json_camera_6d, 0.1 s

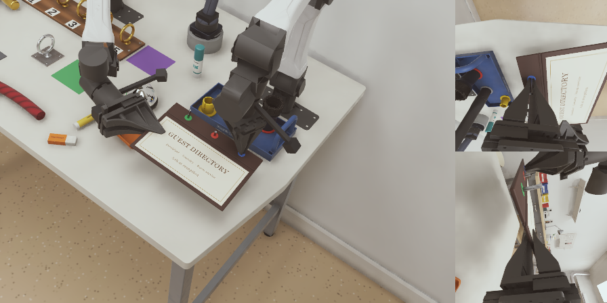R -141 -43 1039, 64 70 -32, 23 -57 -79, 7. L 31 -4 1038, -23 56 80, -79 37 -49, 4. Camera 884, 13 -64 -75
{"right": {"position": [-0.141, -0.043, 1.039], "rotation": [0.736, -0.428, 0.524, 0.231, -0.569, -0.789], "gripper": 0.007}, "left": {"position": [0.031, -0.004, 1.038], "rotation": [0.566, 0.742, -0.360, -0.792, 0.368, -0.487], "gripper": 0.004}}

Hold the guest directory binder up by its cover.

{"right": {"position": [-0.141, -0.043, 1.039], "rotation": [0.738, -0.431, 0.520, 0.226, -0.567, -0.792], "gripper": 0.000}, "left": {"position": [0.031, -0.004, 1.038], "rotation": [0.566, 0.742, -0.360, -0.792, 0.368, -0.487], "gripper": 0.000}}
